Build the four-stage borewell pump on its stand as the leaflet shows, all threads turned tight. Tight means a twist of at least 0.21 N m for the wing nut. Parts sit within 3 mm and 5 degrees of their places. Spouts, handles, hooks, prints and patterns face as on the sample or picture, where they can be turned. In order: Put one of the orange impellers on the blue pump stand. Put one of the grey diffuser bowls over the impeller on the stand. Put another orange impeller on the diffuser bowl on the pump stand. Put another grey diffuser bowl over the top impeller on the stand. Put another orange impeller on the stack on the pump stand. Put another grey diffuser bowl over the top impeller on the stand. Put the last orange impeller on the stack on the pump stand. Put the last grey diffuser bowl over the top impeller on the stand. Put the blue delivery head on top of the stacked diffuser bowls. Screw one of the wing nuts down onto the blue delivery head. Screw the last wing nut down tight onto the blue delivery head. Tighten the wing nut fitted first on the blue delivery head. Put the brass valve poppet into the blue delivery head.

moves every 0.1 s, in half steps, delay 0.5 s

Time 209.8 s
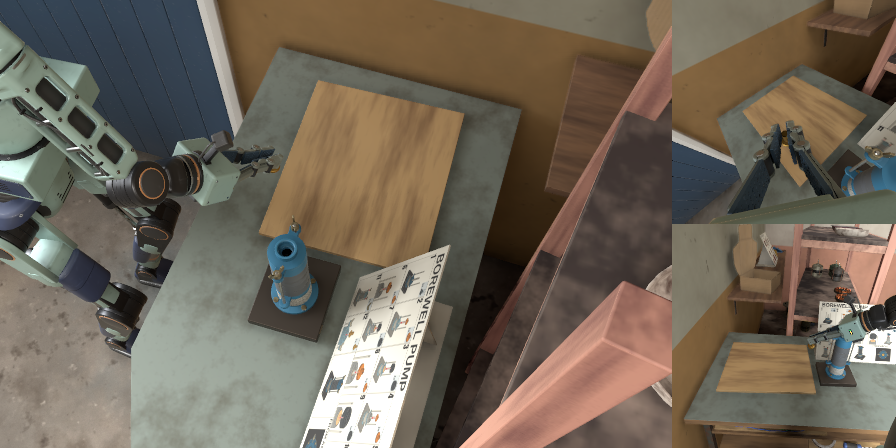C564 R463750404557562554568500427011e376639395

R486504424
R489504446
R495502470
R499500487
R499500496
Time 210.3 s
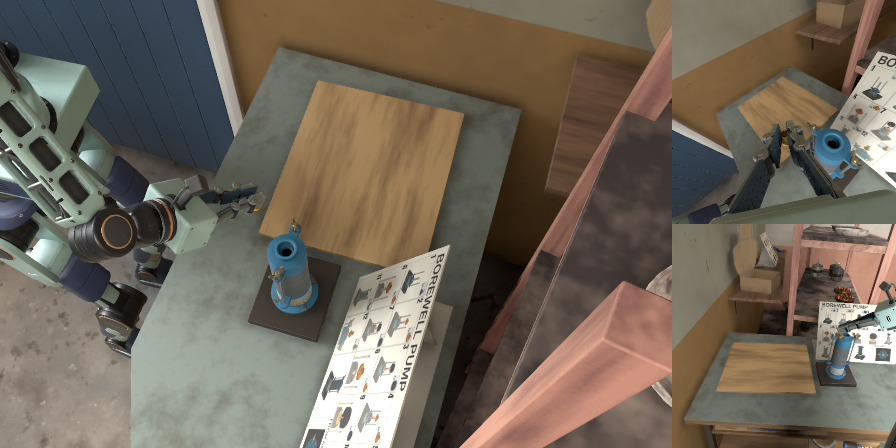C564 R458741378557562554569500427011e373640389

hold
hold
hold
hold
hold
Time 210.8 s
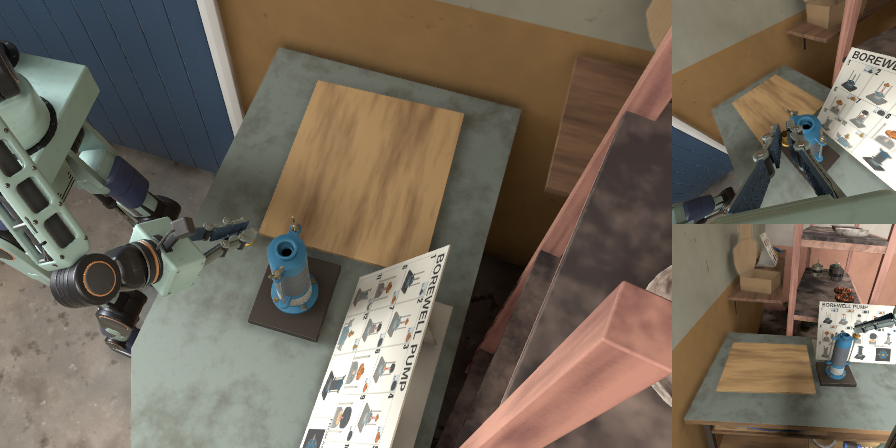C564 R456742365558561554568500427011e374644383

R515500500
R531502499
R554504499501500502500
R568508499
R558518498
R533526498
R513526497500502498500
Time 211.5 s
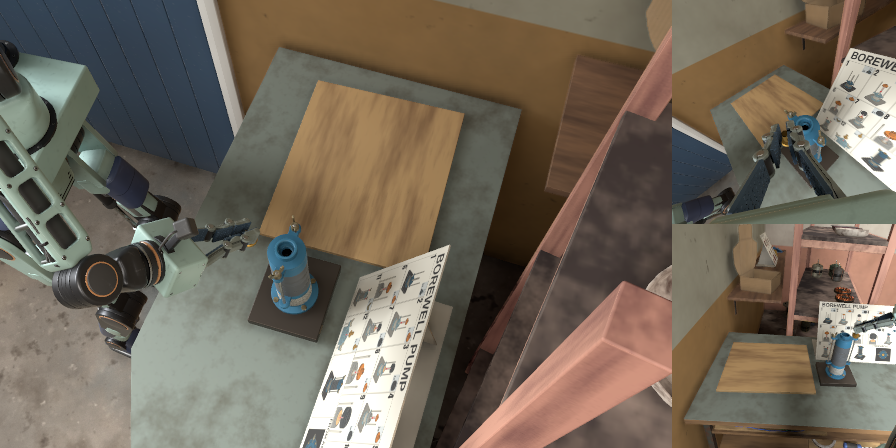C564 R458742365558561554568500427011e374644382

R502528499
R500526500
R500520500
R498516500
R498514500
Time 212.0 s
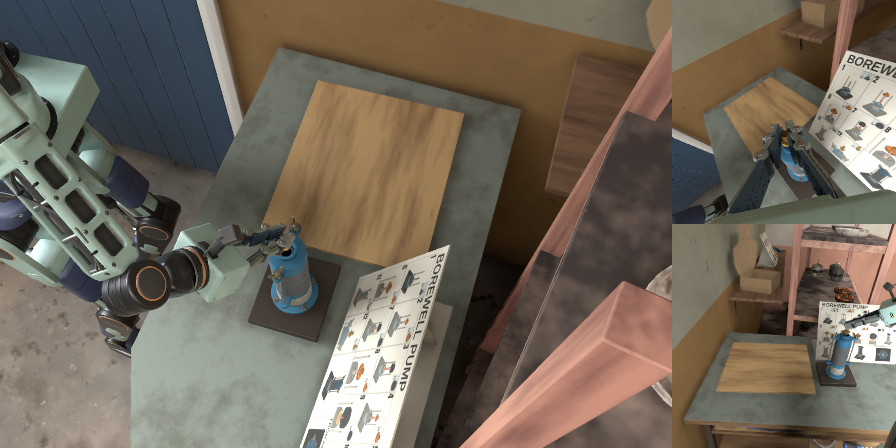C564 R471746365557561554568501427011e382650378

R500508500
hold
hold
R500502500500500502513
R500500500
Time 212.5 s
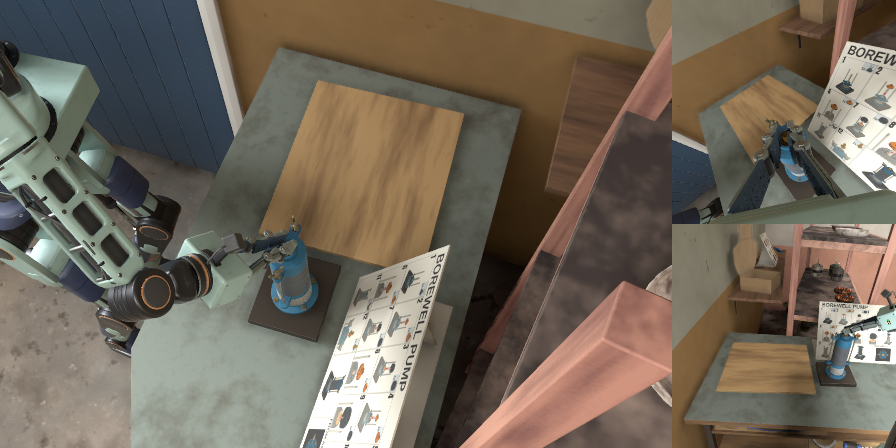C564 R471752365558561554568501426011e384653376

hold
hold
hold
hold
hold
R495488495
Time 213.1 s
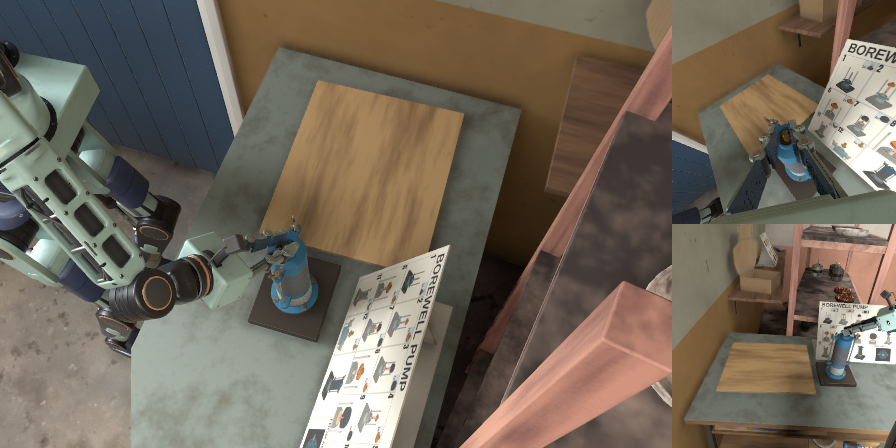C564 R471753365558561554568502426024e384654376

R488474489
R477454478
R465436468500500498540
R454428460499498498540
R451432457498498500540
R460448463500500500540
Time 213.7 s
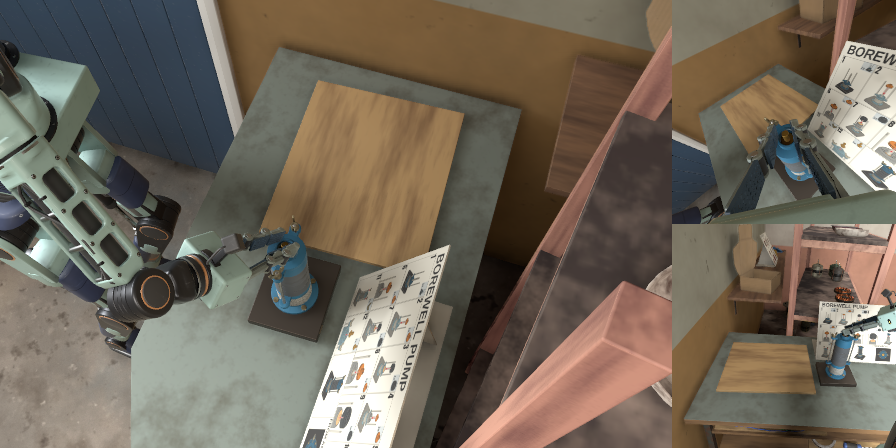C564 R470751364558561554568501426024e384653376

R472466472502500500535
R483480484
R492490492
hold
hold
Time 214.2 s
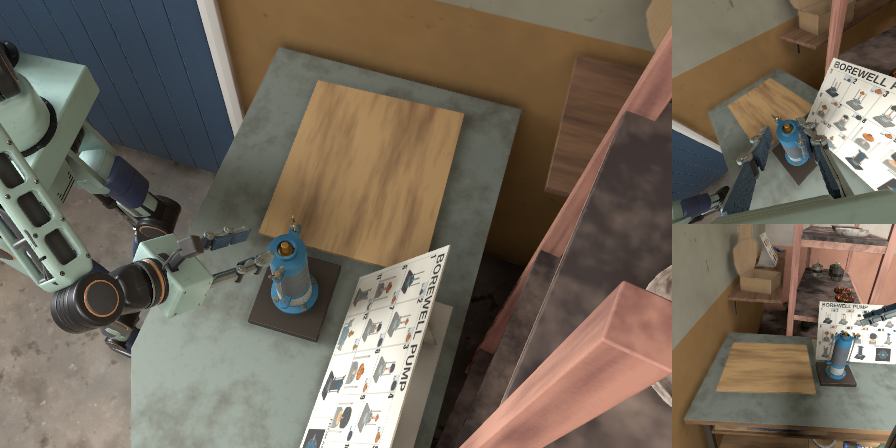C564 R459734354558562553568500426052e376647379

R500500500
R500500500
hold
hold
hold
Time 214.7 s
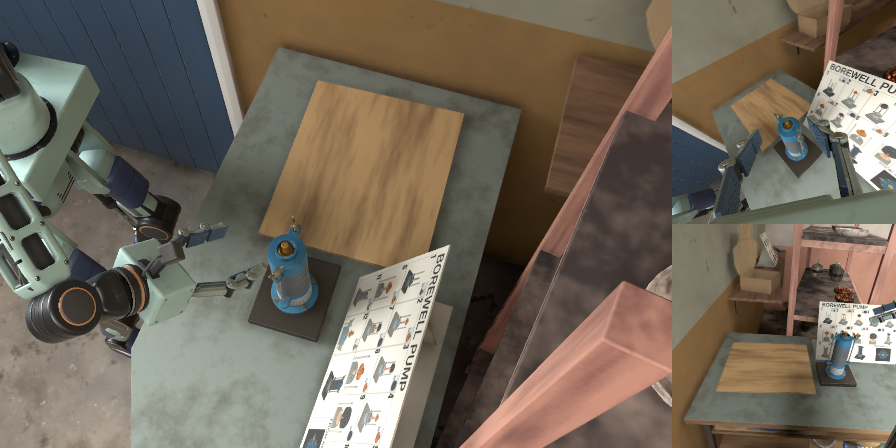C564 R456730351558561554568501426080e374646379

hold
hold
hold
hold
hold
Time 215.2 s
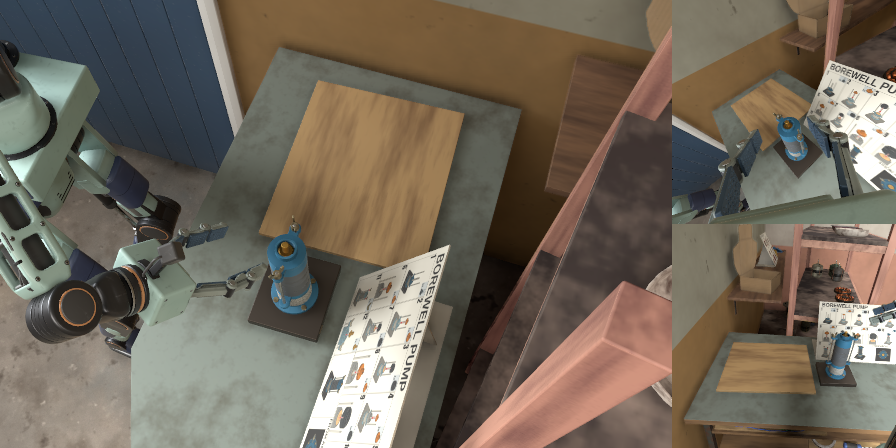C564 R456730351558561554568501426080e374646379

hold
hold
hold
hold
hold
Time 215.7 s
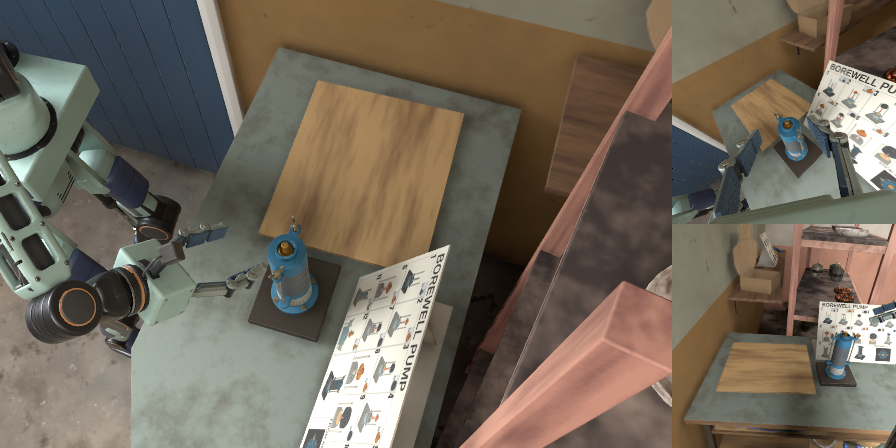C564 R456730351558561554568501426080e374646379

done
